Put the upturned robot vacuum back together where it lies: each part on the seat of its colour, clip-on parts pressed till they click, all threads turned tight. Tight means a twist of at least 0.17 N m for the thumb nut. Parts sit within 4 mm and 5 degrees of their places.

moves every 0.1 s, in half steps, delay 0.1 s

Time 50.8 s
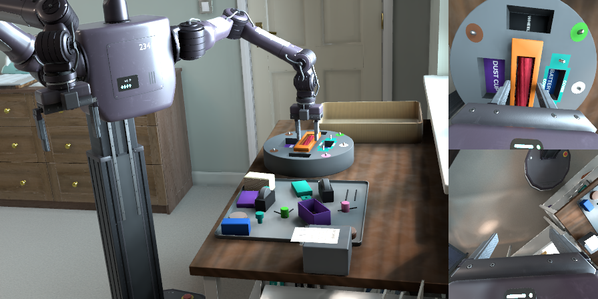C519 R404598561500600500581500559110e340516599 L561674755500600500593500462055e501566774

L498534500
L498536500
L498532500
L498524500
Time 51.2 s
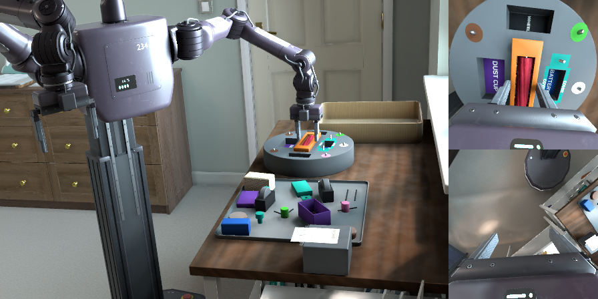C519 R404598561500600500581500559110e340516599 L561674755501600501593500462055e502566773

L498512502
L498502500
L498496500
L498494500
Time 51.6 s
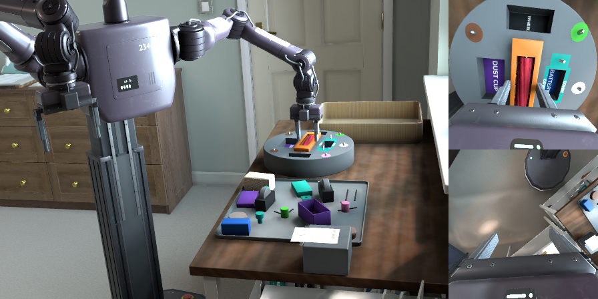C519 R405598561500600500581500559110e340516599 L561674755500600500593500462055e501566774

hold
hold
L498494500500500500510
hold
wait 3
